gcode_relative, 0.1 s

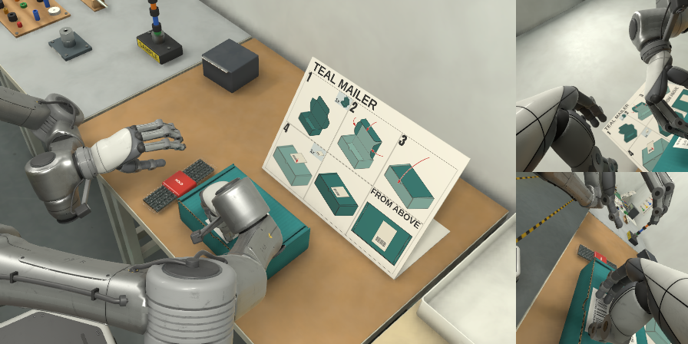R 541 -173 93, 12 2 -99, 4 100 3, 39, tips 14 23 135, 25 79 136, 6 78 136, -12 79 131. L 498 -32 202, 86 2 -51, -49 29 -82, 59, tips 12 -13 134, 25 -88 135, 7 -88 135, -11 -89 131. Base. Camera 257 -841 1047, 33 59 -74, 87 -49 0

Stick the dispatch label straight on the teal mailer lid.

T1 G91 G1 X-0.4 Y-10.3 Z13.9 A0.0 B0.0 C0.0 S59.0
T1 M100 (thumb) -0.2 -1.6 -0.2
T1 M100 (index) 0.0 1.2 0.3
T1 M100 (middle) 0.0 2.6 0.1
T1 M100 (ring) 0.0 2.8 0.0
T2 G91 G1 X-0.3 Y0.3 Z0.2 A0.0 B0.0 C0.0 S59.5
